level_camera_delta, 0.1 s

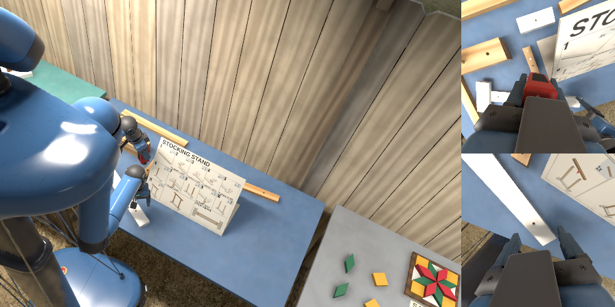R -187 1460 859, 0 100 0, 98 0 20, 77. L -184 1349 1054, 24 96 16, 55 0 -84, 46. Base. Camera 1544, 12 77 63, 99 -15 0

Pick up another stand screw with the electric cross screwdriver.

R500500500 L499503499500500499490 B500500500
